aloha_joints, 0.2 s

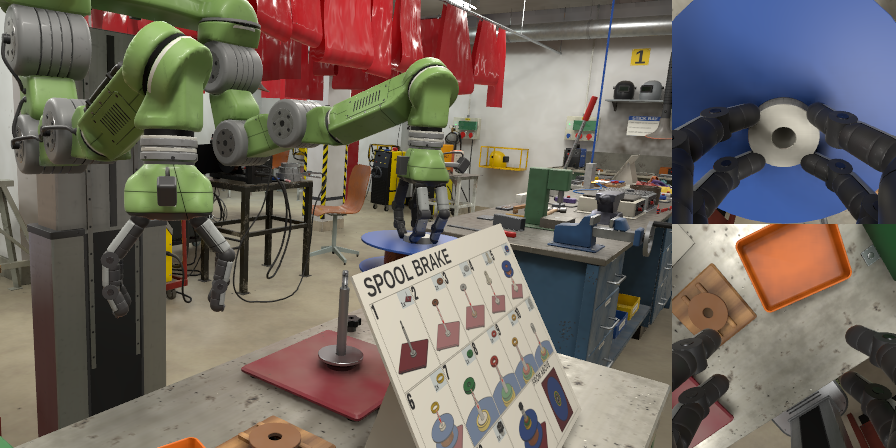R joints 10 1 87 24 126 137 -117, 565 -294 1053, 8 -5 -100, -58 -82 0, 84, tips 18 -50 147, 18 50 147, -18 50 147, -18 -50 147. L joints -1 18 76 16 123 144 -88, 601 190 1071, 0 0 -100, 85 -53 0, 30, tips 20 22 145, 18 -24 145, -18 -21 145, -18 20 145. Torso joints 775. Base. Camera 1067 -647 1254, -60 78 -18, 78 62 5
[-0.015, 0.321, 1.332, 0.284, 2.149, 2.513, -1.535, 0.24, 0.020, 0.022, 0.145, 0.018, -0.024, 0.145, -0.018, -0.021, 0.145, -0.018, 0.020, 0.145, 0.182, 0.012, 1.527, 0.423, 2.204, 2.386, -2.048, 0.67, 0.018, -0.050, 0.147, 0.018, 0.050, 0.147, -0.018, 0.050, 0.147, -0.018, -0.050, 0.147, 0.775, 0.000, 0.000, 0.000]

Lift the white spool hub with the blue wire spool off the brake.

[0.031, 0.295, 1.268, 0.325, 2.223, 2.401, -1.632, 0.12, 0.019, -0.009, 0.130, 0.018, 0.019, 0.121, -0.018, 0.018, 0.122, -0.018, -0.019, 0.121, 0.183, 0.004, 1.532, 0.427, 2.204, 2.387, -2.050, 0.67, 0.018, -0.050, 0.147, 0.018, 0.050, 0.147, -0.018, 0.050, 0.147, -0.018, -0.050, 0.147, 0.775, 0.000, 0.000, 0.000]
